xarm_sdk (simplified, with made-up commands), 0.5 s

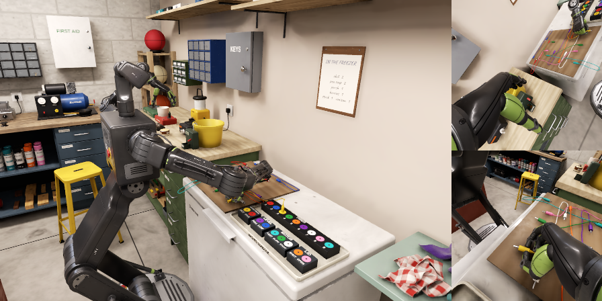R 395 -198 11, -42 -8 -90, -20 98 0, 0, tips 18 35 106, 20 56 108, 7 44 68, -10 40 61, -21 40 55. L 301 400 367, -1 0 -100, -87 49 1, 96, tips 15 12 123, 21 -106 124, 4 -106 125, -13 -107 122, -28 -104 102. Base. Camera -200 -1198 686, 46 82 -34, 87 -49 0
right.set_servo_cartesian([394.9, -198.4, 10.6, 179.9, -25.2, -168.6])
right.set_gripper_position(2)
right.move_thumb(17.5, 34.6, 105.8)
right.move_index(19.7, 56.0, 107.8)
right.move_middle(6.6, 43.7, 68.3)
right.move_ring(-9.7, 39.9, 60.7)
right.move_little(-20.8, 39.8, 54.9)
left.set_servo_cartesian([300.7, 399.8, 366.7, 179.4, -0.2, -119.6])
left.set_gripper_position(850)
left.move_thumb(15.1, 12.0, 123.1)
left.move_index(21.1, -105.7, 124.2)
left.move_middle(4.0, -106.2, 125.3)
left.move_ring(-12.5, -106.9, 121.5)
left.move_little(-28.1, -104.4, 102.2)
base.move(0.0, 0.0, 0.0)

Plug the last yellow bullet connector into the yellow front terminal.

right.set_servo_cartesian([400.0, -223.0, 77.3, 180.0, -11.5, -167.7])
right.set_gripper_position(0)
right.move_thumb(18.6, 42.5, 102.6)
right.move_index(19.9, 47.9, 103.6)
right.move_middle(6.6, 43.7, 64.4)
right.move_ring(-9.6, 40.8, 56.8)
right.move_little(-21.0, 40.5, 52.2)
left.set_servo_cartesian([300.3, 399.7, 366.9, 179.5, -0.2, -119.6])
